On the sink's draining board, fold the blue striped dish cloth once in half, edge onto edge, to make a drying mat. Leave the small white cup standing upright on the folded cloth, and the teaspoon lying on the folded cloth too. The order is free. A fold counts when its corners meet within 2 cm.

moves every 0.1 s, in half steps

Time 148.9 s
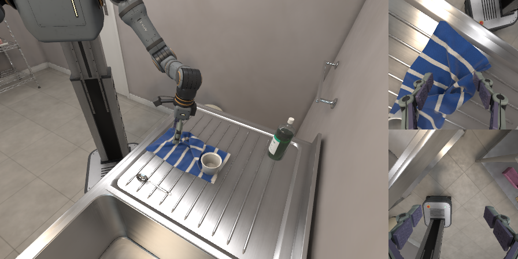C542 R366598322500600500404500472106e344569396 L491632397482598500494498600074e473593472

L502492509499482499494
L508490515497470497500
L510488518496462498493
L512488519495456497500
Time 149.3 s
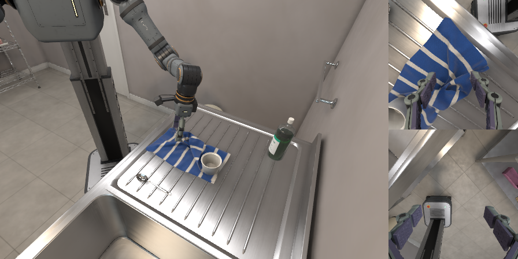C542 R366598322500600500404500472106e344569396 L492631399484599496478500598065e475592475

L513486521495454497497
L512486522495452497500
L512486522496454498497
L513486521496454498500
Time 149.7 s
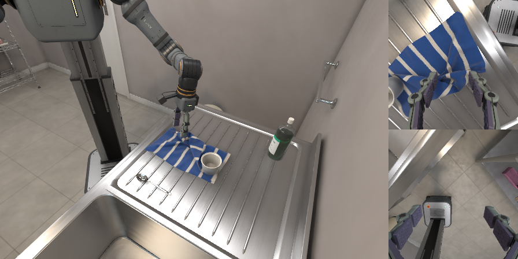C542 R366598322500600500404500472106e344569396 L494629401487599489454504589059e480590484

L513488521496454498497
L513490521495454497500
L513492521495454497497
L513492521495456497500
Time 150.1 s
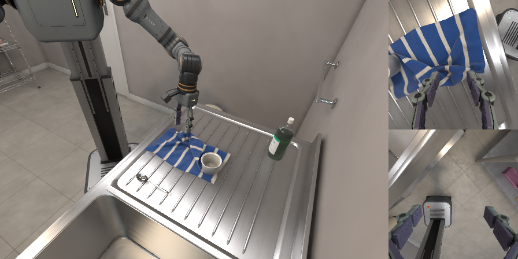C542 R366598322500600500404500472106e344569396 L496628404491598485436506576052e484586491

L512494519496456498497
L512496519496458498500
L512496519496458498497
L512498519497458497500
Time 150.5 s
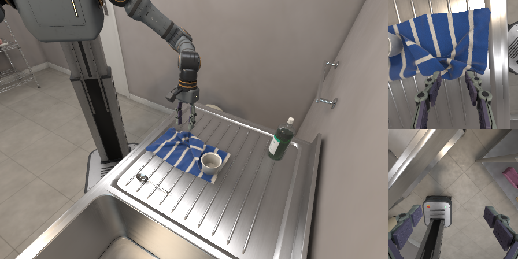C542 R366598322500600500404500472106e344569396 L499627407497598481418509557046e488581498

L512498519496458496500
L510500520497460497497
L510500520495460497494
L510500520496460498500
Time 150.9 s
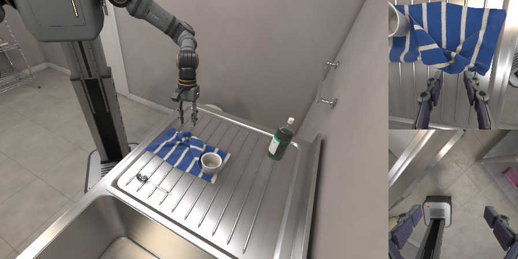C542 R366598322500600500404500472106e344569396 L501628410504598479408511537040e491575502

L512502519496460498500
L512502519496462498500
L510502518497462497496
L509500516497468497500
